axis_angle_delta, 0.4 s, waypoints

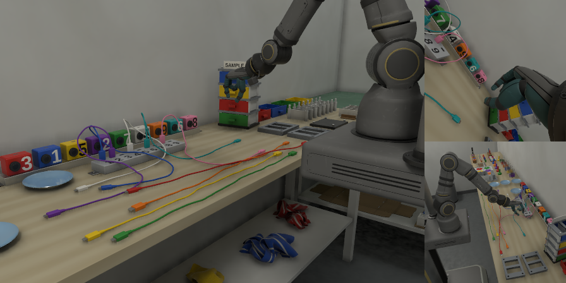R 518 -32 156, 34 -25 -91, 94 5 34, 11, tips 13 23 104, 13 57 106, 5 37 62. Base. Camera -166 884 326, 62 -74 -26, -77 -64 0

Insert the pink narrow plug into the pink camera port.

position: -1.3 0.2 0.6; rotation: 0.30 0.04 -0.95 27.5; gripper: 1.2; thumb: -0.1 0.0 0.0; index: 0.0 0.0 0.0; middle: -0.1 0.0 0.0
base: 0.0 0.0 0.0
